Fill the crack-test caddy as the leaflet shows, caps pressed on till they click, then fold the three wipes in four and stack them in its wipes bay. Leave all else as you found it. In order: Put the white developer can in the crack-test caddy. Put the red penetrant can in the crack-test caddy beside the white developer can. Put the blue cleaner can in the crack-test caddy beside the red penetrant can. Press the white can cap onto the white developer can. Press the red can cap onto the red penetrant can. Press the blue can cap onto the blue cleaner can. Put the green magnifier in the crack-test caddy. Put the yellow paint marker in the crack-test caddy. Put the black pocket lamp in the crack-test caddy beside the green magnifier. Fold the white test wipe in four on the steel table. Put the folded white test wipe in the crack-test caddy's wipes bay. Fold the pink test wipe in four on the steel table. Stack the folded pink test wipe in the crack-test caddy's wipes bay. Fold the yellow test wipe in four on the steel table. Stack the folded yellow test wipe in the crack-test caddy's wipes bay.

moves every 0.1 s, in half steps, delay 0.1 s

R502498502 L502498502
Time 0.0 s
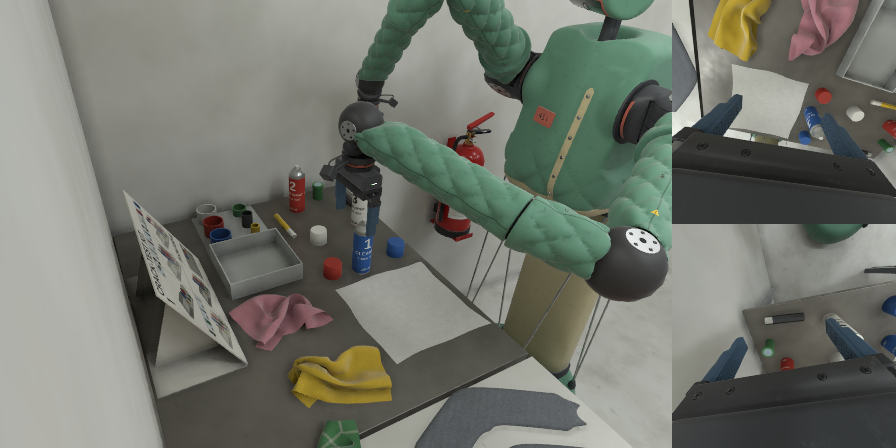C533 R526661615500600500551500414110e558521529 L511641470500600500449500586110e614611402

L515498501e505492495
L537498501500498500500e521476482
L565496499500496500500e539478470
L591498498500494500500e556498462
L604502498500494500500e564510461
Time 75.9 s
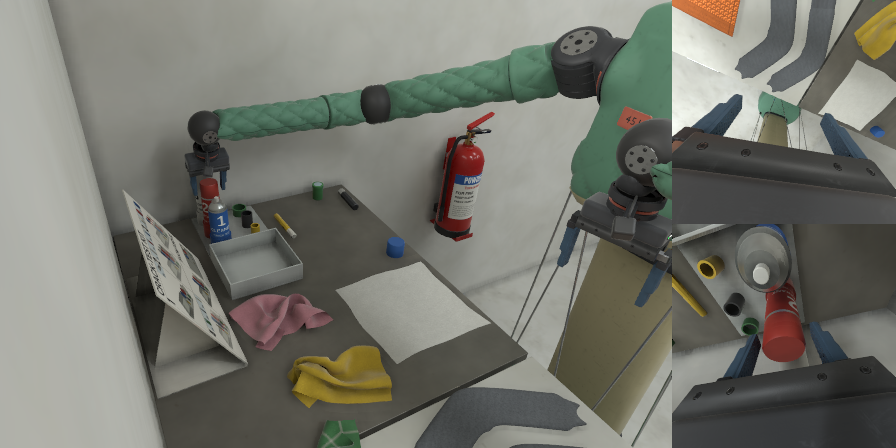C533 R410673556488597523411500454069e533617596 L603619396500600500435500576110e687582304

hold
hold
R502474500
R504452499
R514426499
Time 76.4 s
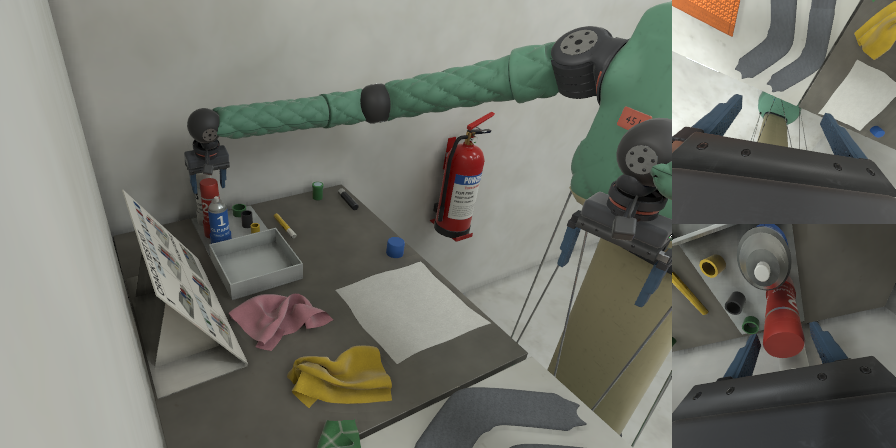C533 R410668556488597523411500454069e532616597 L603619396500600500435500576110e687582304

R533422502
R564442502
R592480500
R606500499e541502565
R607504497e538496560
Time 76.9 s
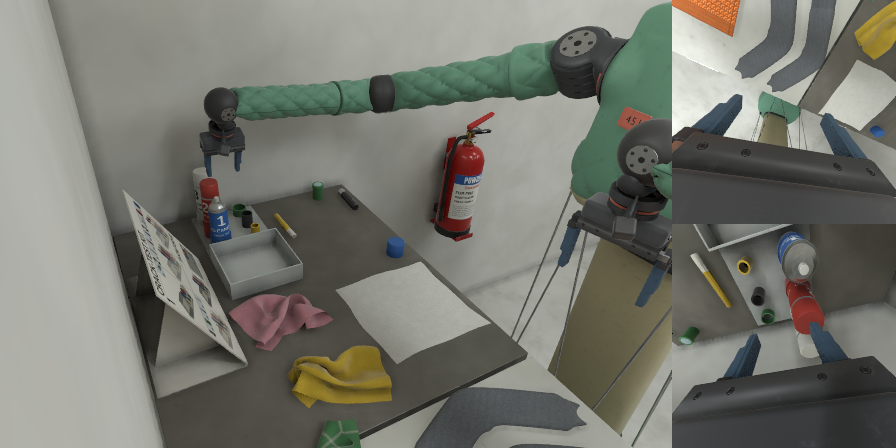C533 R427658556488596523411500454069e540613613 L603619396500600500435500576110e687582304

R607508495e537496554
R609514493e536496550
R604518490e533494544
R604520488
R603522486
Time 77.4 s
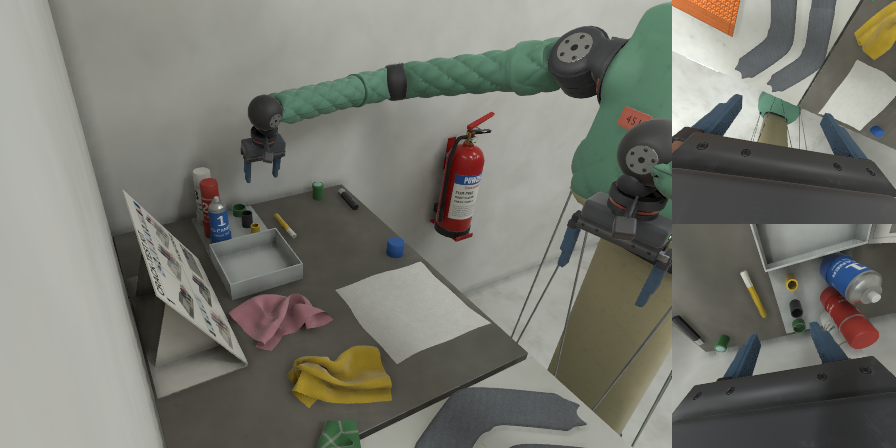C533 R454662553488596523411500454069e552608630 L603619396500600500435500576110e687582304

R603524486500500498503
R607528483
R603526484
R601524486
R603526484
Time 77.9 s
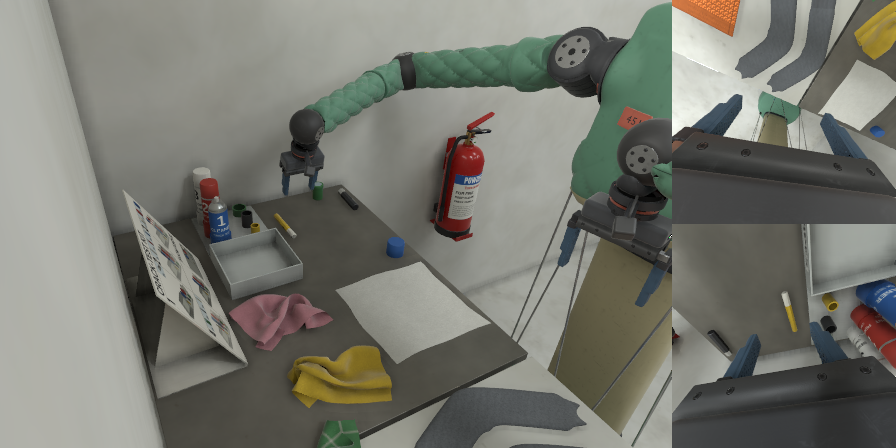C533 R480669550488596523412500453072e560603640 L603619396500600500435500576110e687582304

R605526483
R603526484
R603524486
R601524484
R603524484
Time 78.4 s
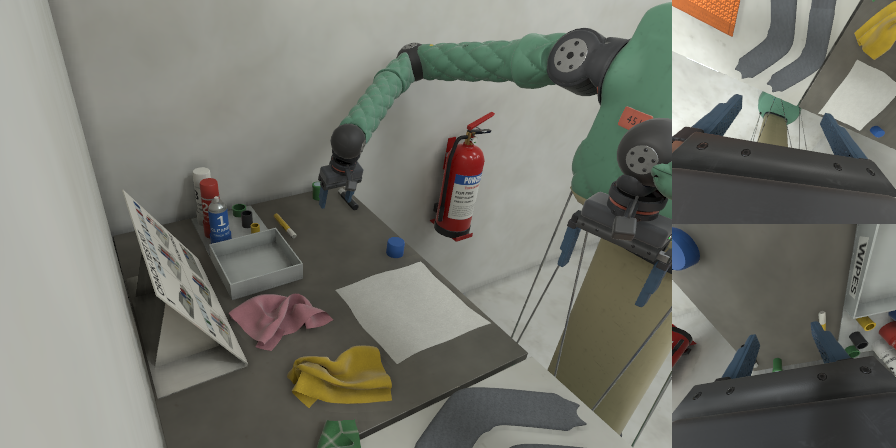C533 R506676545488597523411500453072e565598646 L603619396500600500435500576110e686582304

R603526484
R603526484
R603524484
R603524484
R601528484e504524497
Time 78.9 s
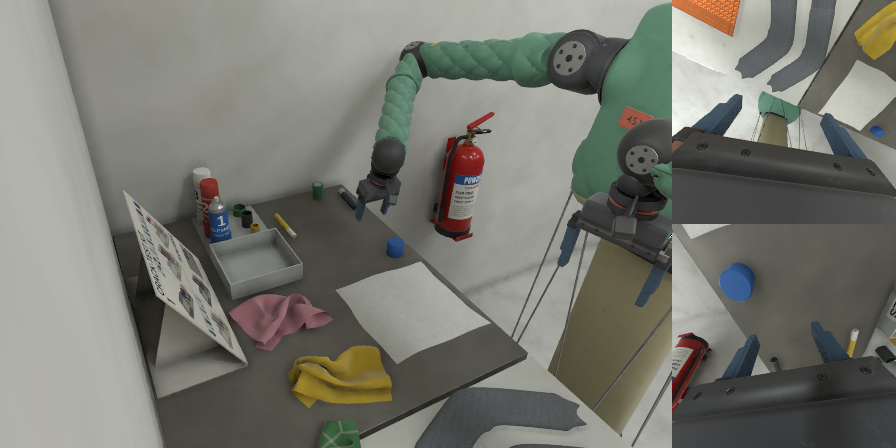C533 R533683541488597523411500454072e568599648 L603619396500600500435500576110e686582304

R585540487
R563550490
R540558494500500500500
R520558498
R508560498
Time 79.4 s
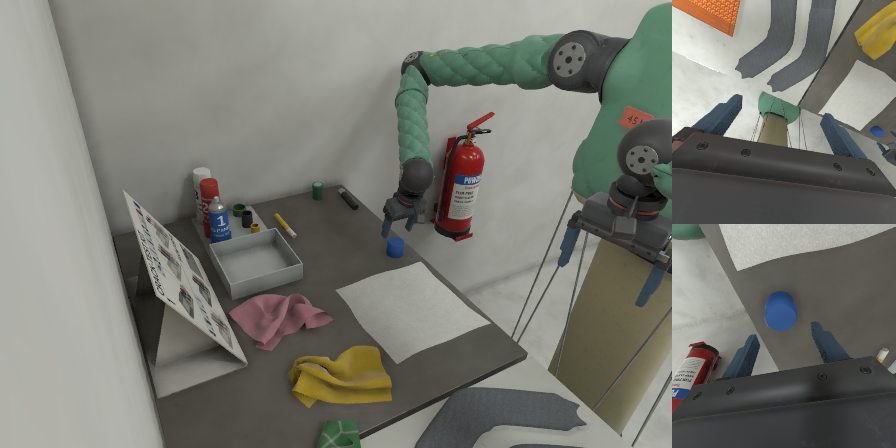C533 R547697539488597523411500454072e569607646 L603619396500600500435500576110e686582304

R504558499
R504546499
R502532502
R502516500
hold
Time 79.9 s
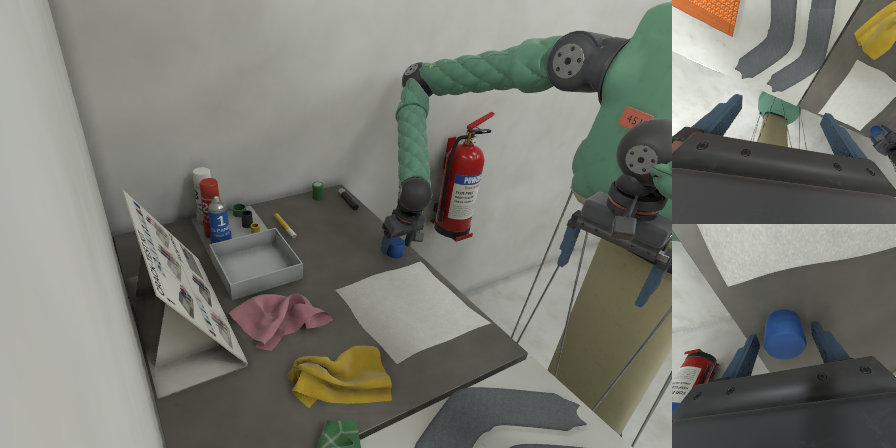C533 R547708539488597523411500454072e571614644 L603619396500600500435500576110e686582304

hold
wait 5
R502498500500500500460
R502498500500500500460
R502496500500500500460
R502496500500500500460
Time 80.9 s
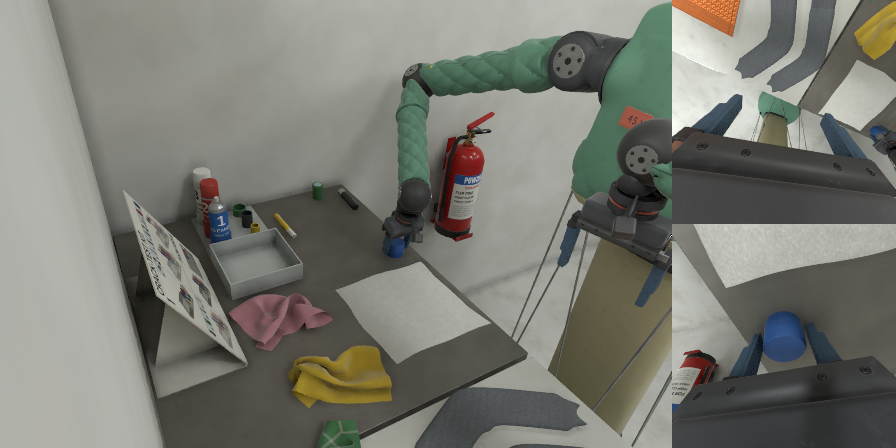C533 R547709539488597523411500454049e571614644 L603619396500600500435500576110e686582304

R502496500500500500490
R502498500500500500490
R502498500500500502490
hold
R504496499500500500500
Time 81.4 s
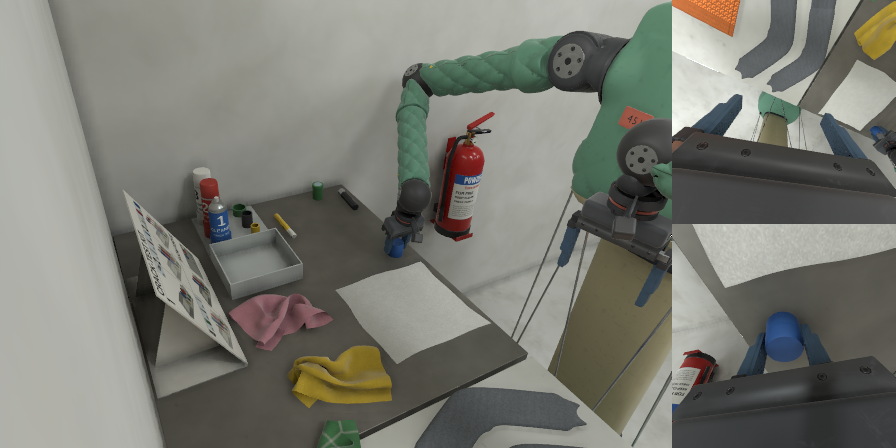C533 R547709539488597523411500454045e571614644 L603619396500600500435500576110e686582304

hold
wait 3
R502476500
R502452500
R498424500
R488408500
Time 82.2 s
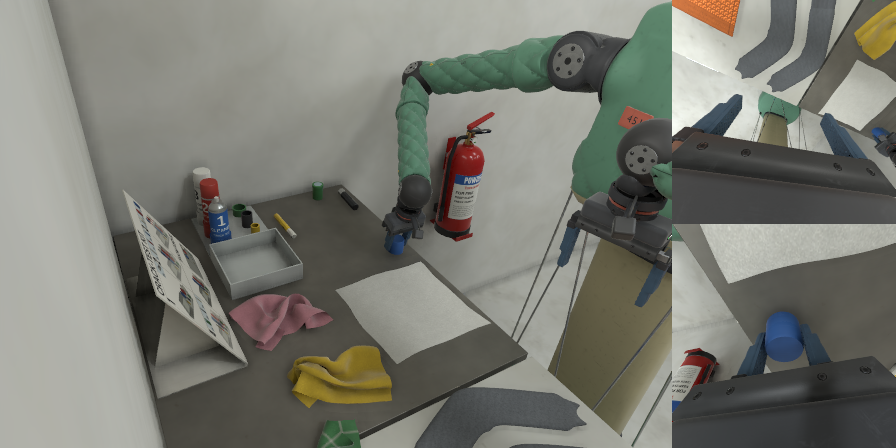C533 R547702539488597523411500454045e570609646 L603619396500600500435500576110e686582304

R461410500
R439426500
R418444500
R408458500
R402464501e480510482
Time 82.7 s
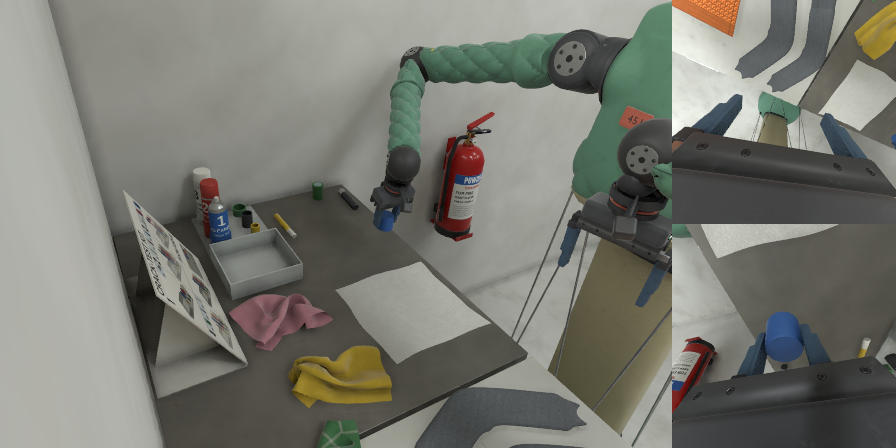C533 R532684539488597523411500454045e567602646 L603619396500600500435500576110e686582304

R406466500e477514478
R404464499
R406464498
R404464501
R404464501
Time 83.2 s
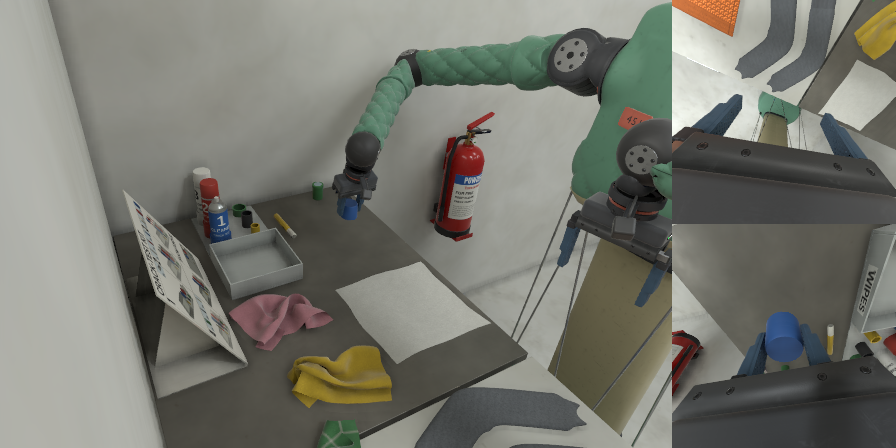C533 R506675539489597523411501454045e562604641 L603619396500600500435500576110e686582304

R404464501
R404464501
R404464499
R406464500
R404462501
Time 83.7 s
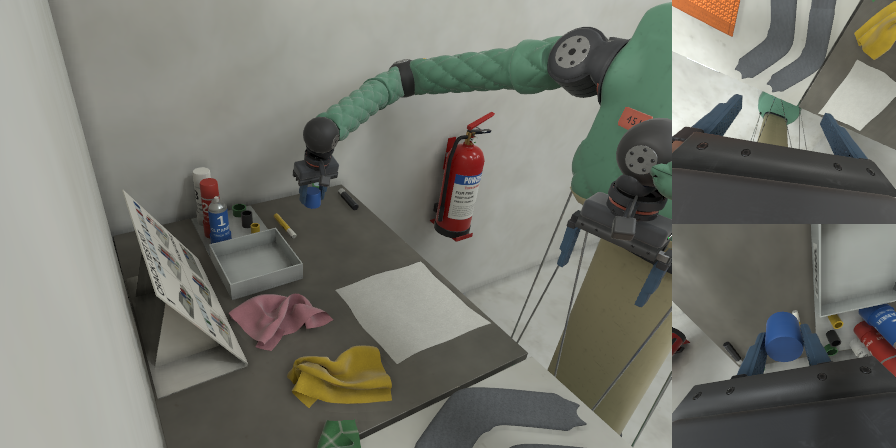C533 R480667539489597523411501454045e555611632 L603619396500600500435500576110e686582304

R404464499e458522443
R404468499
R404470499
R404476499
R402480497
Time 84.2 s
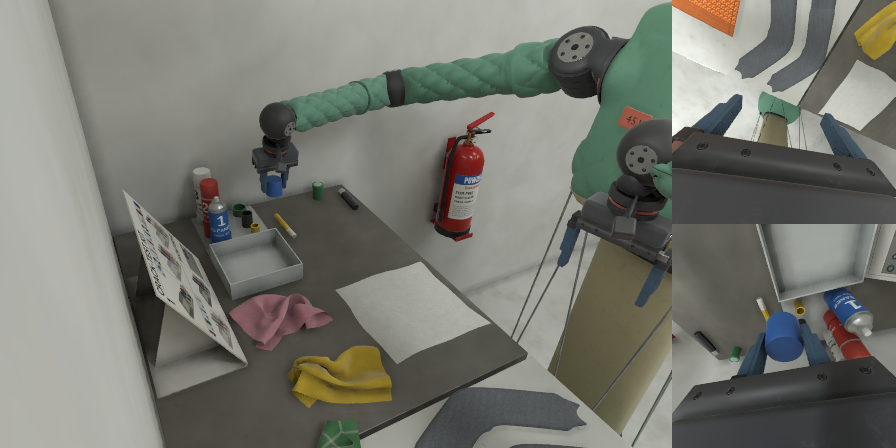C533 R454659539489597523411501454045e545615618 L603619396500600500435500576110e686582304

R400486497
R400492497
R402496497e450502412
R407502496
R434514497
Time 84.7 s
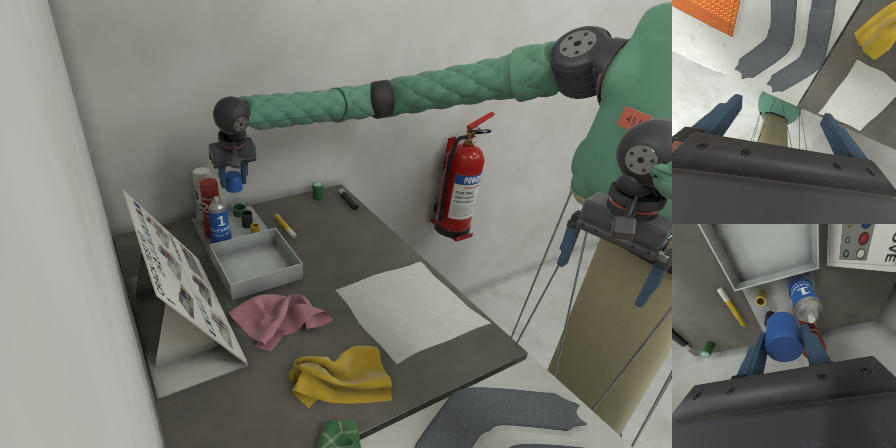C533 R427658539489597523411501454045e534616600 L603619396500600500435500576110e687582304

R465532499
R488540502
R500540500
R504532499
R504522499
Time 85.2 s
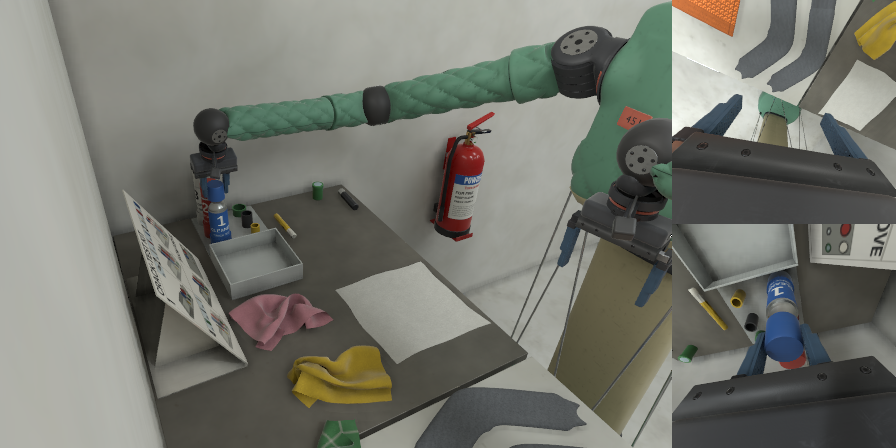C533 R419667539488597523411500454046e533619595 L603619396500600500435500576110e687582304

R504510499500500500490
R504502499500500500490
R502496500500500500490
R504496499500500500490
hold
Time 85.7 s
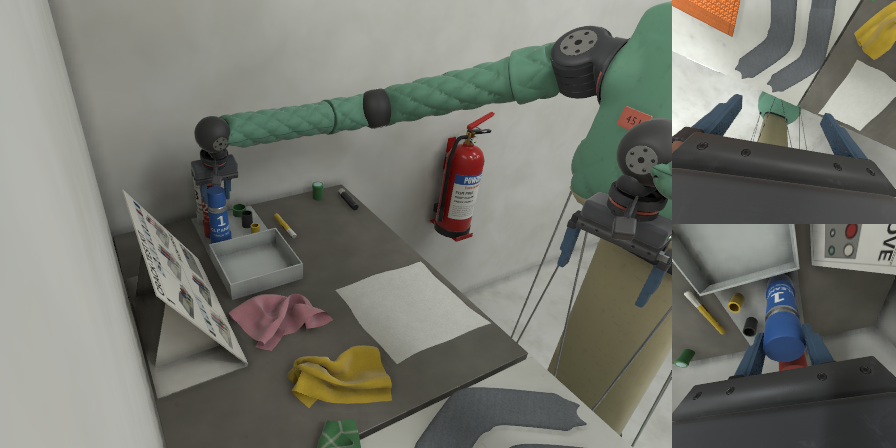C533 R419670538488597523411500453050e533620595 L603619396500600500435500576110e687582304

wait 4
R504494499
hold
hold
hold
R502500502
R502506502
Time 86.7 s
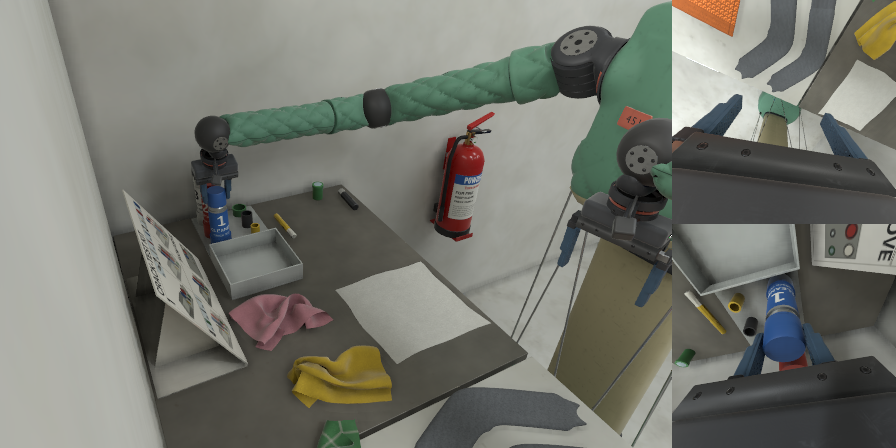C533 R419670538488597523411500453051e533620595 L603619396500600500435500576110e687582304

R502508502
R504508499
R504508499
R504508499
R504508499
